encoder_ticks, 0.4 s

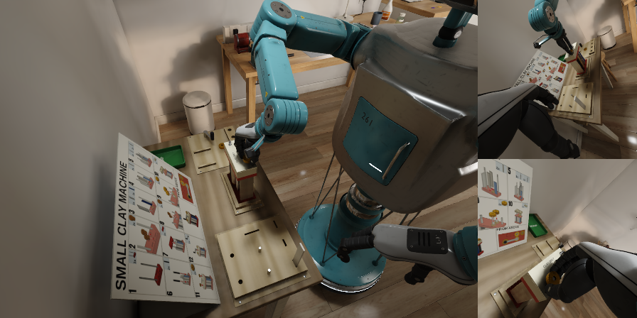R joints 117 4 -112 88 95 -105 154, 489 -84 195, 0 0 -100, 22 -98 0, 21, tips 15 28 124, 24 65 125, 7 64 125. L joints 80 85 -56 129 99 -66 -1, 400 281 252, 1 0 -100, -69 72 0, 84, tips 15 3 124, 21 -96 125, 4 -96 125. Torso joints 283. Base. Camera 658 339 667, -22 -65 -72, -94 35 -3
3382,2099,772,3047,3125,855,3799,21,15,28,124,24,65,125,7,64,125,2957,3010,1408,3519,3175,1300,2034,84,15,3,124,21,-96,125,4,-96,125,283,0,0,2048

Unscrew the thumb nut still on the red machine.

3431,2250,760,3323,2875,1068,3445,6,15,39,121,23,57,124,7,60,123,2958,3010,1408,3519,3175,1299,2034,85,15,3,124,21,-96,125,4,-96,125,283,0,0,2048
